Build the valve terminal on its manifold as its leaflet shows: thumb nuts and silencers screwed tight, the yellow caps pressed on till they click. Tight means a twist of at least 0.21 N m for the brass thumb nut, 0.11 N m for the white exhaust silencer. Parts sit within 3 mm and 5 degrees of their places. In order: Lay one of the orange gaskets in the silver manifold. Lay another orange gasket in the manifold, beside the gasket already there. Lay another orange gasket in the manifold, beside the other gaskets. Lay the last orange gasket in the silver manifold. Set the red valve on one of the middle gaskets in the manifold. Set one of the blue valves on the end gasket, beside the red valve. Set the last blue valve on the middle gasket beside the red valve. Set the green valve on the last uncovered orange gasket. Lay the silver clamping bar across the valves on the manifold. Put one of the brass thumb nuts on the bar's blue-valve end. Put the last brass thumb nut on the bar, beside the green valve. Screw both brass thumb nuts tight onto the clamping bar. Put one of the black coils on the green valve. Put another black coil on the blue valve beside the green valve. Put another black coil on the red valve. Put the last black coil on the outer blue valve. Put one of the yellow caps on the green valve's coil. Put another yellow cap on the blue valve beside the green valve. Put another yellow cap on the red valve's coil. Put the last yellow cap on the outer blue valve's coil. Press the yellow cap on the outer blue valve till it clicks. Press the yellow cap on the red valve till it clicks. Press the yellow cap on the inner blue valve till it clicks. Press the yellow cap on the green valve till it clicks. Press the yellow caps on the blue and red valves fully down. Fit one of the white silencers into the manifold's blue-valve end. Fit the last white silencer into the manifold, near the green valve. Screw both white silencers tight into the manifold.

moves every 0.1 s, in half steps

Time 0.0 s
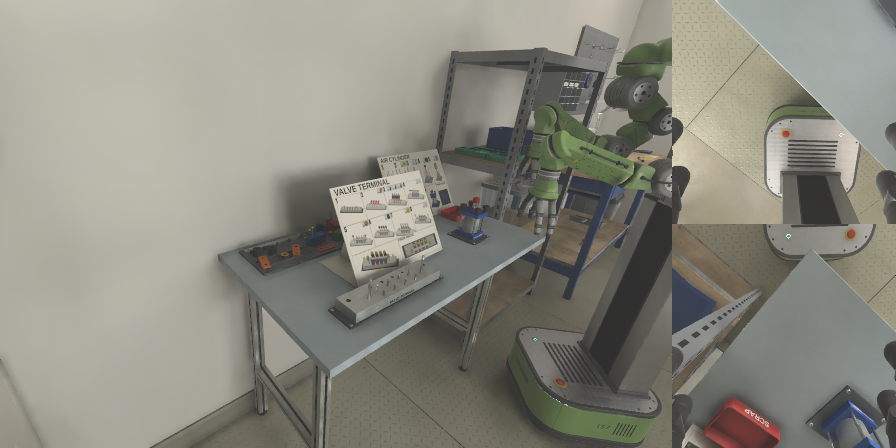C523 R701585572500600500486500401126t518426647i518574647m482574647r482426647e773550574 L671603502500600500513500599126t518574647i518426647m482426647r482574647e744555480

R502498500 L502498500
R502494500 L502494500
R502482500e500482500 L502480500e500482500
R502464500e500466500 L502464500e500466500
R504452500e500458500 L502452500e500456500
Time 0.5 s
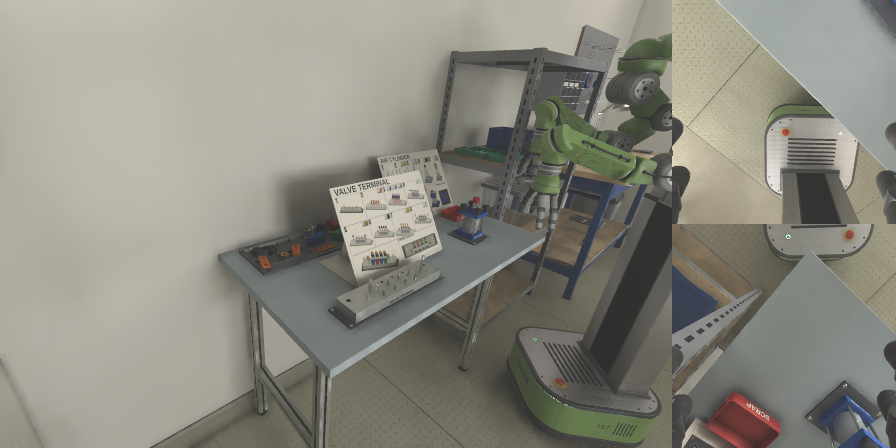C523 R701579572500600500486500401126t518426647i518574647m482574647r482426647e773546574 L671597502500600500513500599126t518574647i518426647m482426647r482574647e743551480

R504450500e502458500 L504450500e500454500
R502452500e500458500 L504452500e500454500
R502456500e500458500 L502456500e500456500
R502466500e500462500 L500466500e500462500
R502482500e500478500 L502482500e502478500
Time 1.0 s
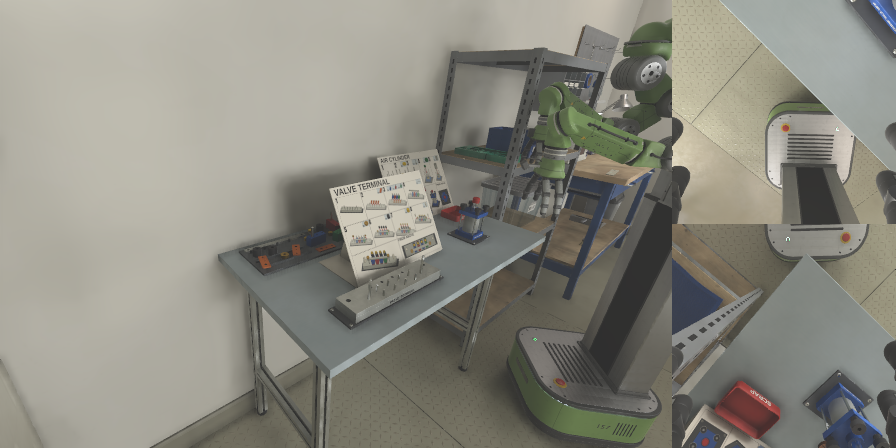C523 R701569572500600500486500401126t518426647i518574647m482574647r482426647e773534574 L671586502500600500513500599126t518574647i518426647m482426647r482574647e743539480

hold
L502500500
hold
hold
R523508489 L530500496500460500500
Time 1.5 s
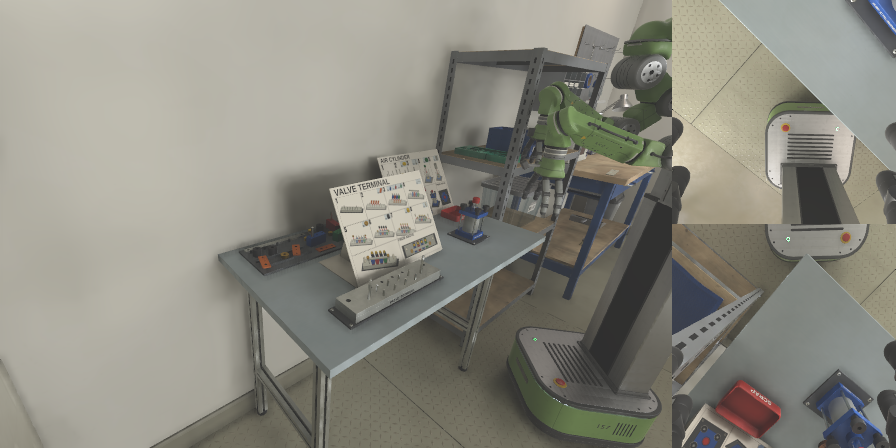C523 R701568572500600500486500401126t518426647i518574647m482574647r482426647e773533574 L672586502500600500509500600126t518574647i518426647m482426647r482574647e743538480

R546522478 L556502493500420500500
R567534469 L569502491500404500500
R582542462 L573502489500398500500
R590546459 L573504491500396500500
R592550458 L571506491500394498500
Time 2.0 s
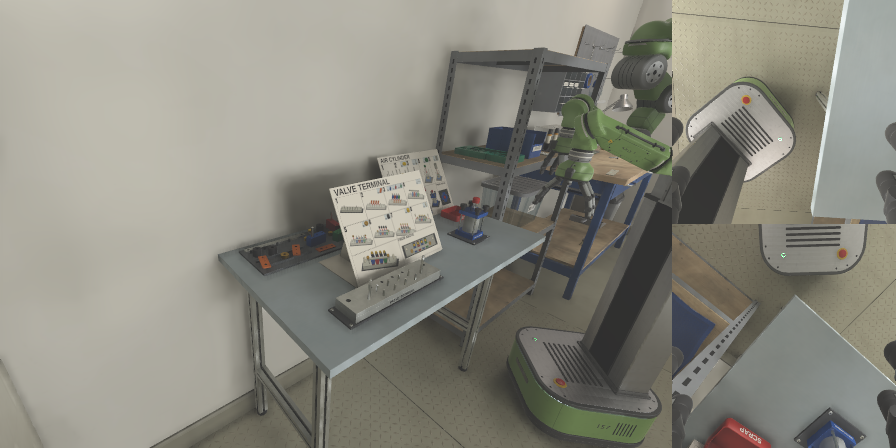C523 R722579562499600500486500401126t518426647i518574647m482574647r482426647e790543578 L691587499499600500425499566126t518574647i518426647m482426647r482574647e759544476

R588550459 L571506491500394498500
R582546462 L572506493500394498500
R568538467 L570506493500394498500
R551530475 L569506491500394498500
R526518485 L571506491500396496500
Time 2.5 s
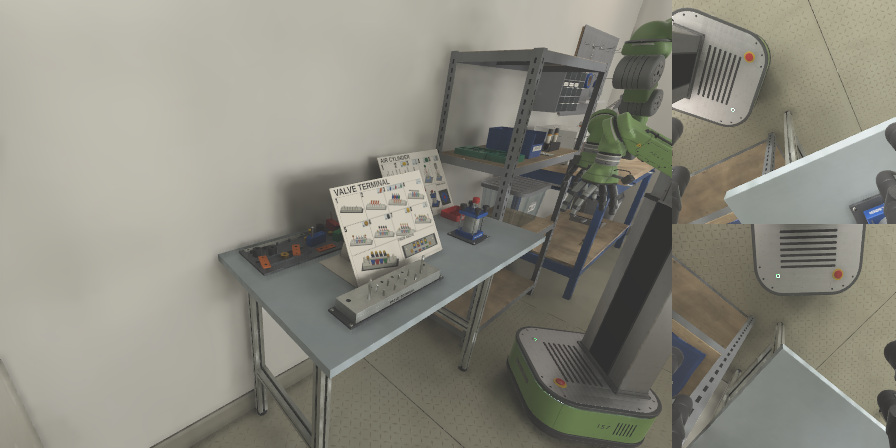C523 R740589554499600500486500401126t518426647i518574647m482574647r482426647e801551593 L710588497499600500405499470126t518574647i518426647m482426647r482574647e776550468

R507506493 L571506491500394496500
L569506489500394498500
Re500498498 L569508489502396498500e549502456
R500500500 L567508492502400498500
L560506493500412498500e536482447
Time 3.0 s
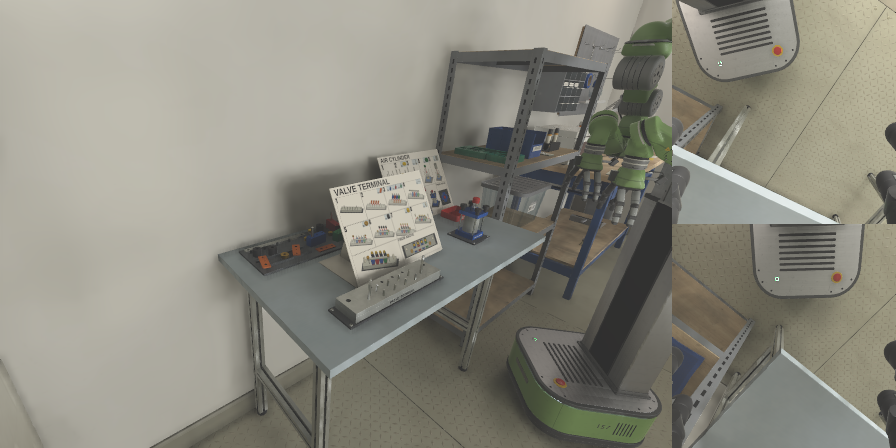C523 R740590554500600500486500401126t518426647i518574647m482574647r482426647e801551594 L729589494499600500472500404126t518574647i518426647m482426647r482574647e790552456

L534502498500448498500
L512502500500482498500
hold
hold
L498500500
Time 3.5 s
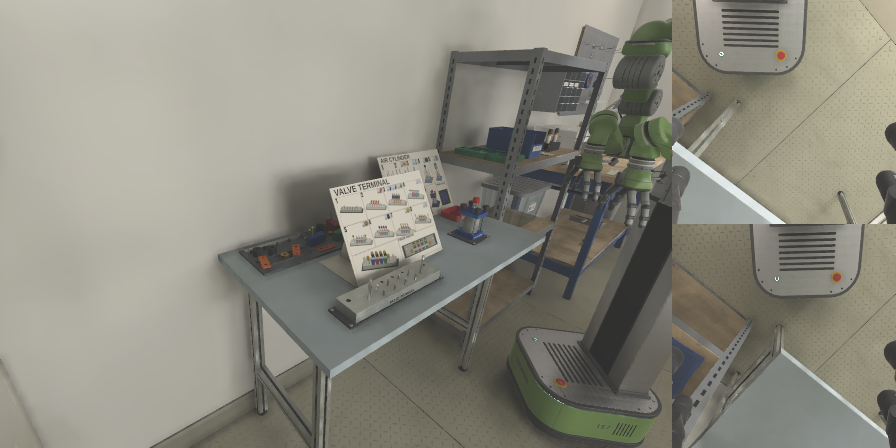C523 R740590554500600500486500401126t518426647i518574647m482574647r482426647e801551594 L732590494500600500487500401126t518574647i518426647m482426647r482574647e792550452

hold
B500501499
B501504498
B503509496
B505514494
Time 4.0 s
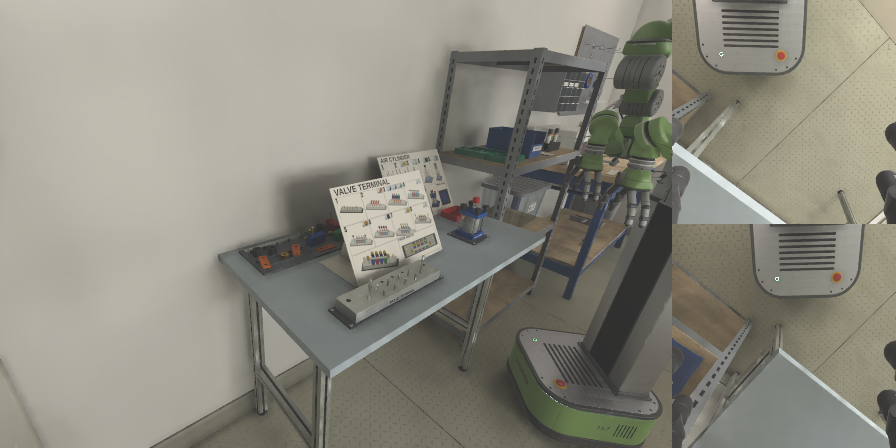C523 R740590552500600500485500401126t518426647i518574647m482574647r482426647e801551592 L731589493500600499485499401126t518574647i518426647m482426647r482574647e791550450

B507518491
B508523489
B510527487
B511531484
B513535482
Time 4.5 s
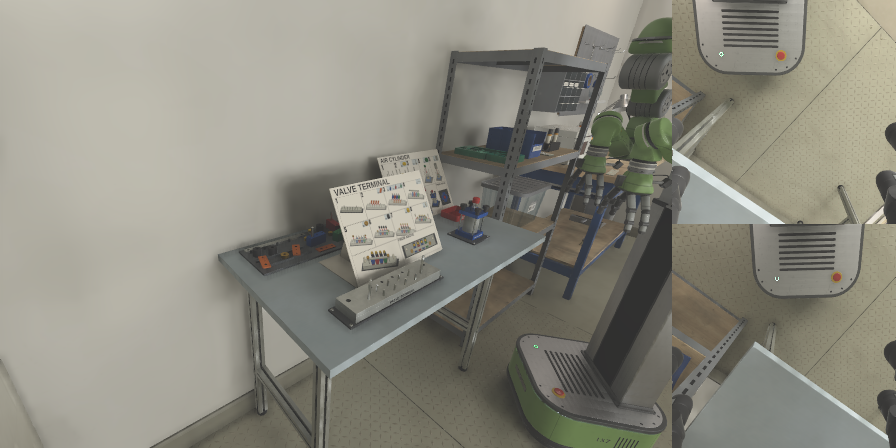C523 R734590540500600500480500402126t518426647i518574647m482574647r482426647e797551579 L722590481500600500480500402126t518574647i518426647m482426647r482574647e781550437

B514539481
B516543479
B517546477
B518549476
B519553474
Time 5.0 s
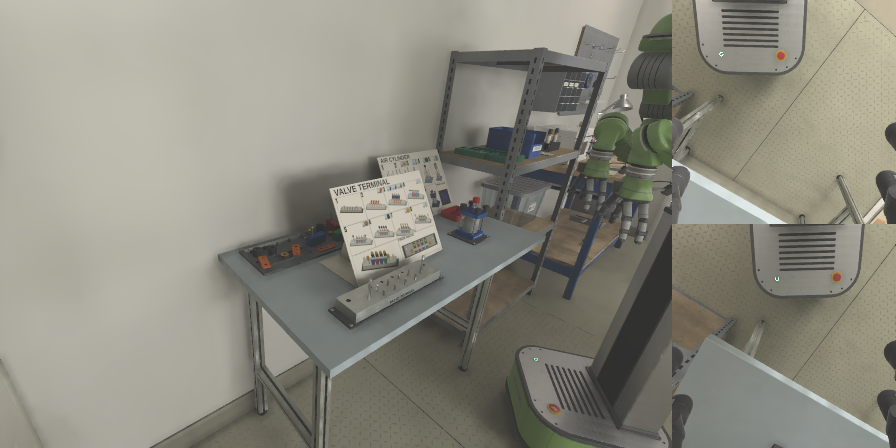C523 R722590521500600500472500404126t518426647i518574647m482574647r482426647e789551555 L706590463500600500472500404126t518574647i518426647m482426647r482574647e761550415

B520555473
B521558472
B523560471
B523561469
B524563469
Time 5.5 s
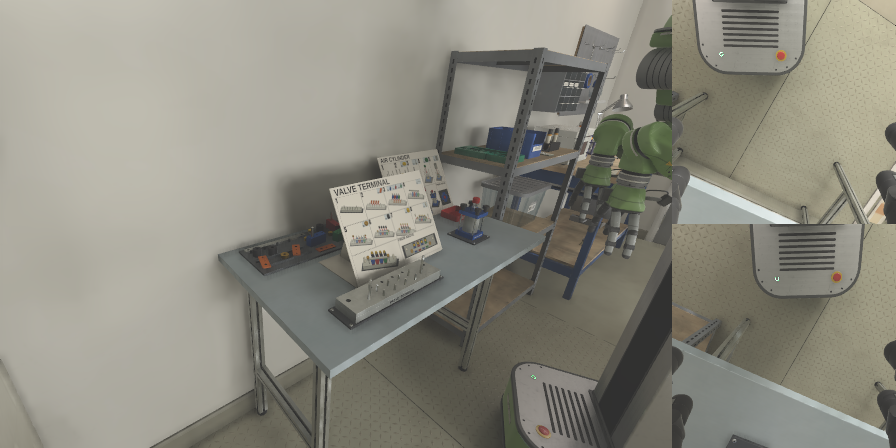C523 R705590498500600500461500408126t518426647i518574647m482574647r482426647e775551524 L682590442500600500461500408126t518574647i518426647m482426647r482574647e732550389

B524565468
B525566467
B525566467
B525566467
B525566468
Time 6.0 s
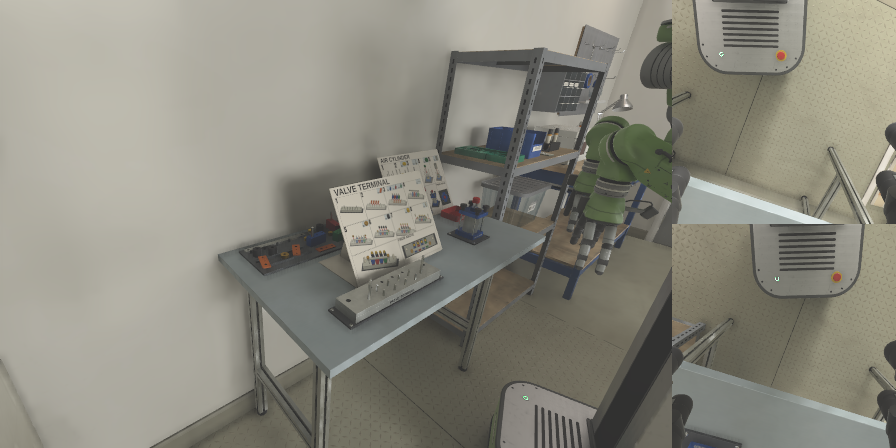C523 R682590474500600500450500413126t518426647i518574647m482574647r482426647e756551492 L653590422500600500450500413126t518574647i518426647m482426647r482574647e696550363

B525566468
B525566468
B525565468
B524563468
B523561469
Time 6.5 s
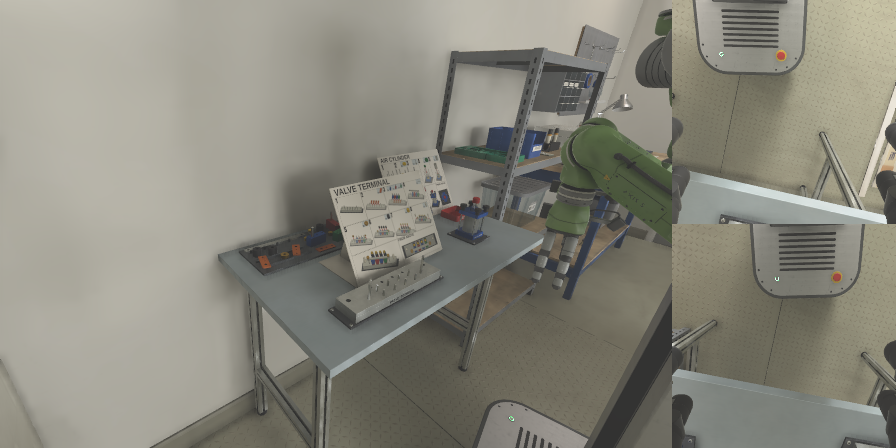C523 R658590454500600500440500420126t518426647i518574647m482574647r482426647e733551462 L622590406500600500440500420126t518574647i518426647m482426647r482574647e657550342

B522560471
B521558472
R501500502 B520555473
B520552474
B519550475
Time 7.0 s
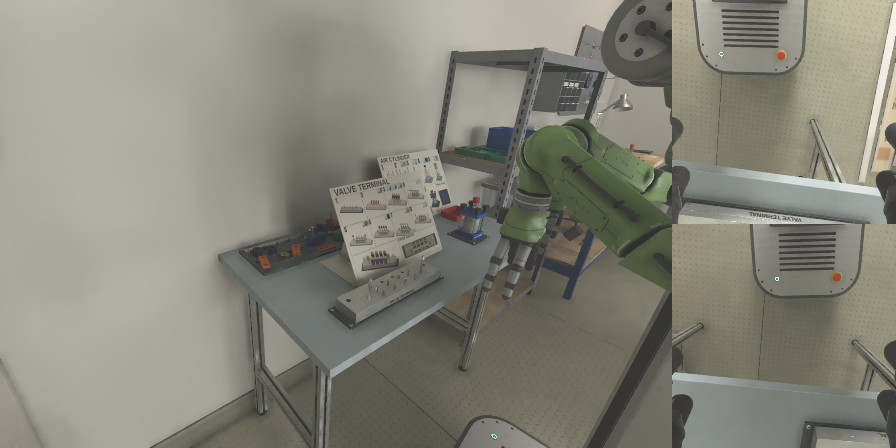C523 R635589439500600500432500427126t518426647i518574647m482574647r482426647e710551439 L594590395500600500432500427126t518574647i518426647m482426647r482574647e621550327

B517546477
B515543479
B514540481
B513536482
B511531484
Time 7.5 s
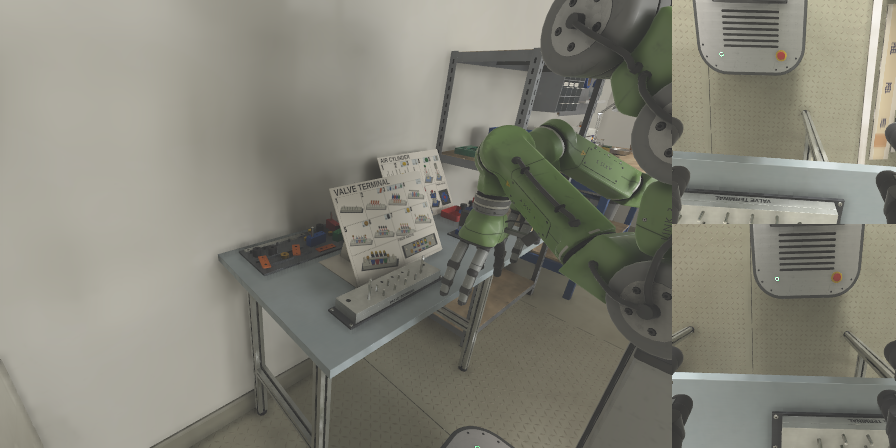C523 R617590430500600500426500433126t518426647i518574647m482574647r482426647e691551424 L573590389500600500426500432126t518574647i518426647m482426647r482574647e594550319

B510527487
B508523489
B507518491
B505514493
B503509495
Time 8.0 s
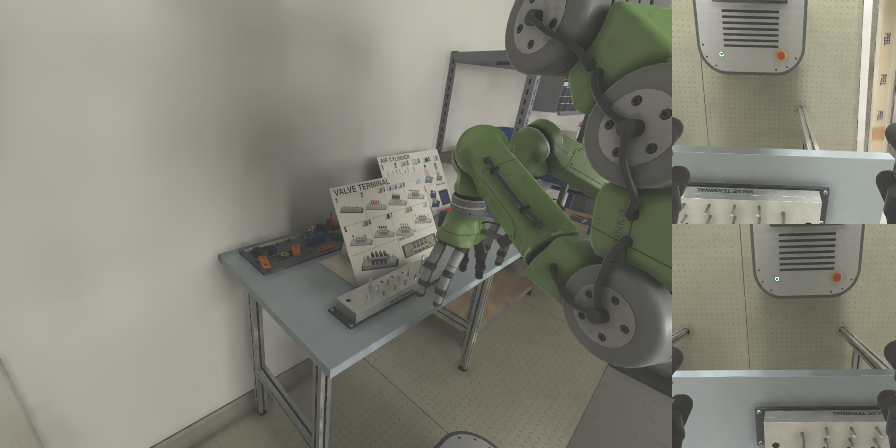C523 R609590426500600500424500435126t518426647i518574647m482574647r482426647e682551416 L563590387500600500424500435126t518574647i518426647m482426647r482574647e580550316

B501505498
hold
hold
hold
hold
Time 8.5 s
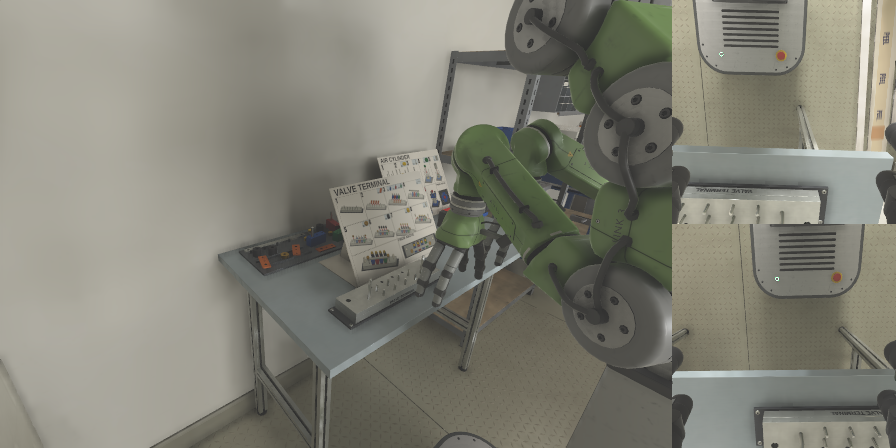C523 R609590426500600500424500435126t518426647i518574647m482574647r482426647e681551416 L563590387500600500424500435126t518574647i518426647m482426647r482574647e579550316

hold
hold
E500510
E499534
E498563
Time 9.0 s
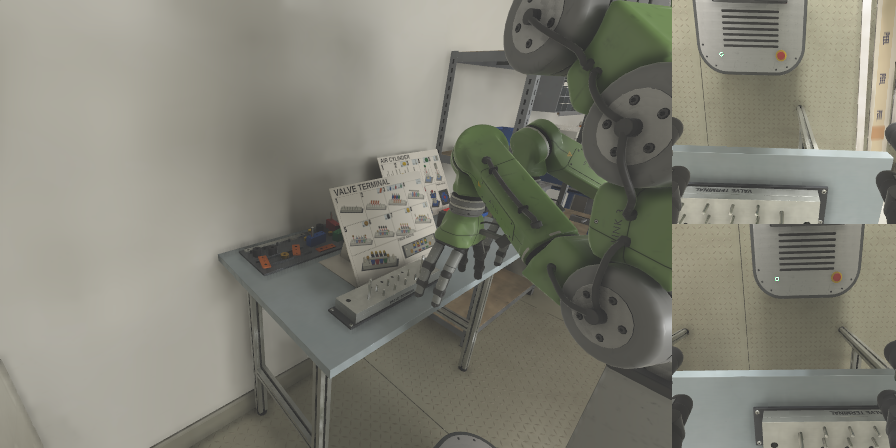C523 R608590426500600500424500435126t518426647i518574647m482574647r482426647e681551416 L563590387500600500424500435126t518574647i518426647m482426647r482574647e579550316

E497580
E497575
E498550
hold
hold
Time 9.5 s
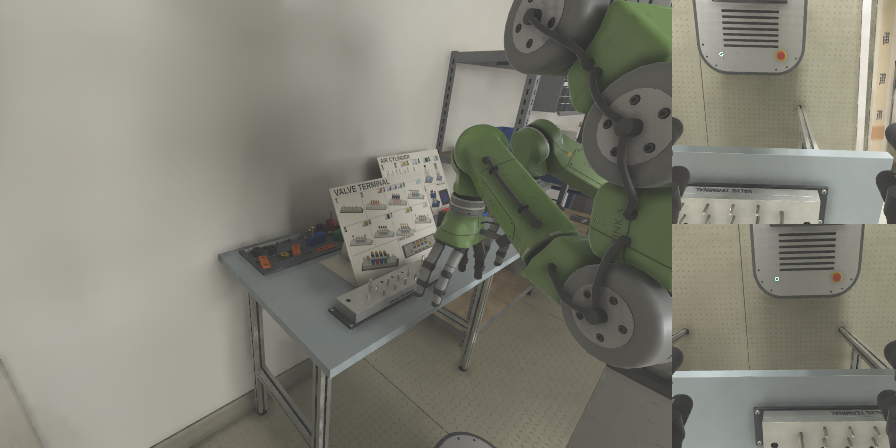C523 R608590426500600500424500435126t518426647i518574647m482574647r482426647e681551416 L563590387500600500424500435126t518574647i518426647m482426647r482574647e579550316

hold
hold
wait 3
B506500500
B517499500
B528499500
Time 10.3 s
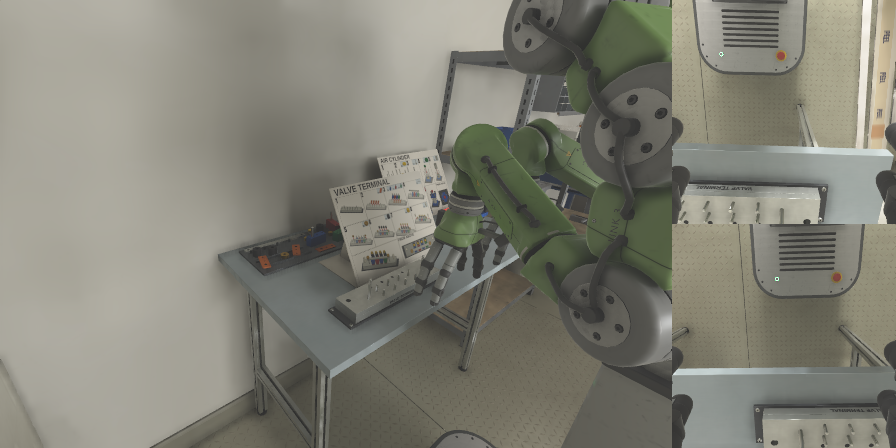C523 R607589427499600501424500435126t518426647i518574647m482574647r482426647e679551418 L562589388500600500424500435126t518574647i518426647m482426647r482574647e577550318

B538498499
B547498499
B553498499
B557498499
B558497499
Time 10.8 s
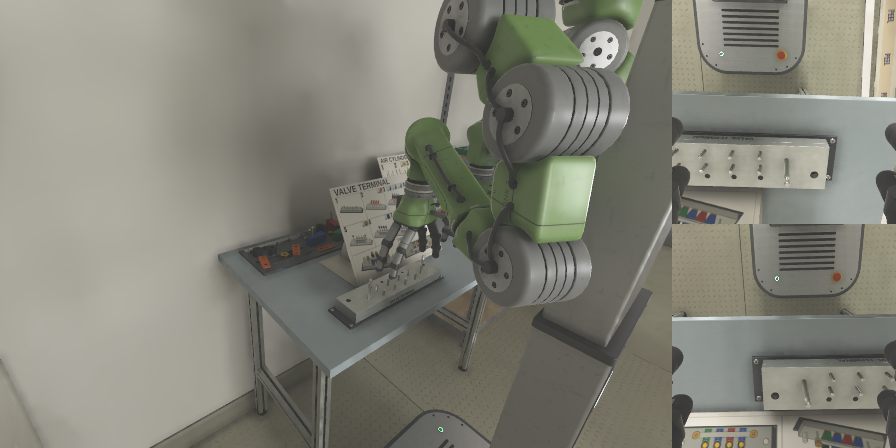C523 R590590450500600500423500436126t518426647i518574647m482574647r482426647e662551438 L545590411500600500424500436126t518574647i518426647m482426647r482574647e561550339

B557497500
B554498500
B548498499
B540498499
B531498500
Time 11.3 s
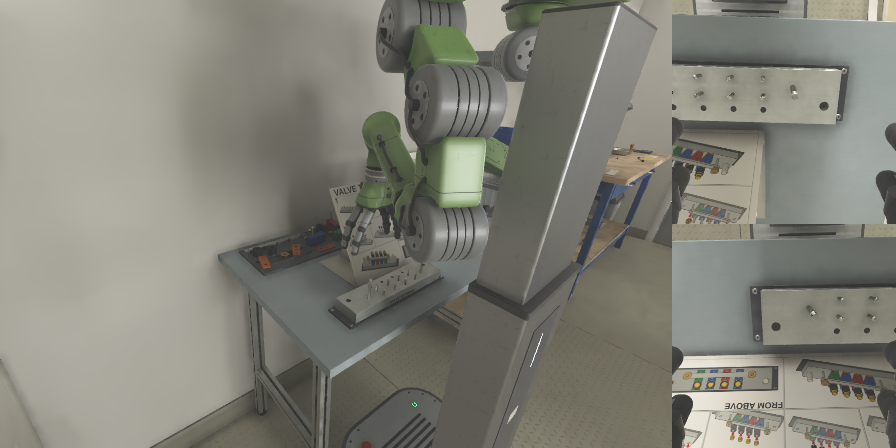C523 R573590472500600500423500436126t518426647i518574647m482574647r482426647e646551461 L527590434500600499423500436126t518574647i518426647m482426647r482574647e544550361

B520499500
B509500500
hold
hold
hold
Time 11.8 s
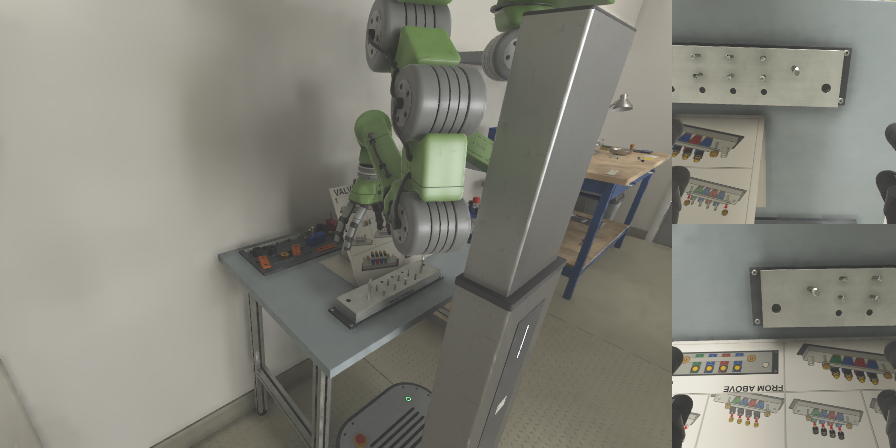C523 R571589475500600500423500436126t518426647i518574647m482574647r482426647e643551465 L525589437500600500423500436126t518574647i518426647m482426647r482574647e540550365

hold
hold
R491480526503490503500 L476486519503512503500
R484458547508478506500 L454468530508528506500
R480440564521466512500 L438454540513540516500
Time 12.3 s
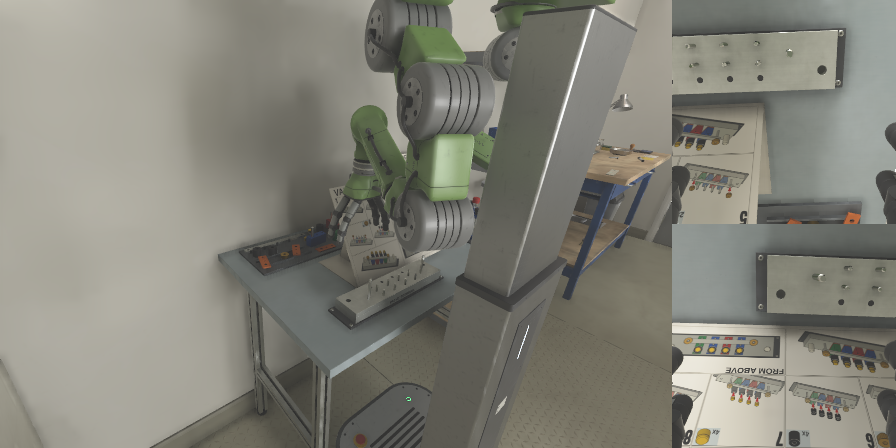C523 R569585481497600503429500430126t518426647i518574647m482574647r482426647e640549462 L519586440498600503417500444126t518574647i518426647m482426647r482574647e543549370

R477428577533458520500 L426446548519548524500
R472424589533456517500 L417444558515554523500
R469426596528454508500 L409446568504556517500
R462434604521454500500 L407454576497556510500
R454446610515454494500 L405464582491556508500
